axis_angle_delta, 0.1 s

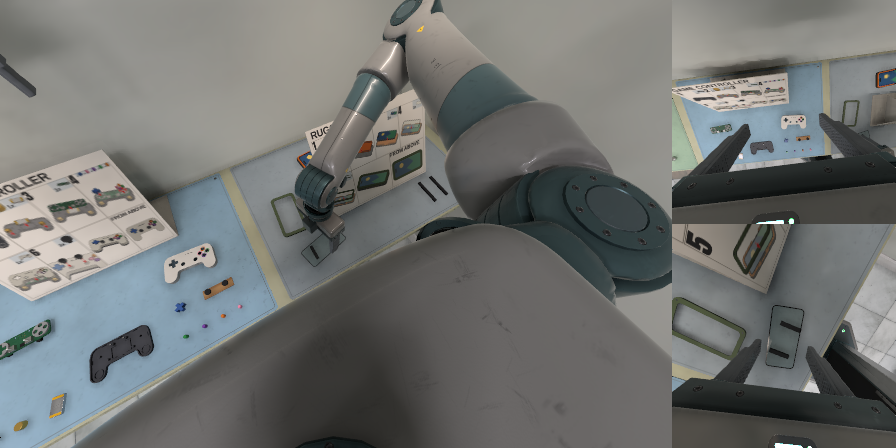R 358 -139 72, 0 1 -100, -97 -23 0, 84. L 697 284 468, 0 0 -100, 0 -100 0, 128. Base. Head -32 63. Camera 110 -32 699, 38 -24 -89, -52 -85 0

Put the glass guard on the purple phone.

right position: 0.1 -0.2 -2.1; rotation: -0.41 -0.54 -0.74 0.7
left position: 0.0 0.0 0.0
base: 0.0 0.0 0.0
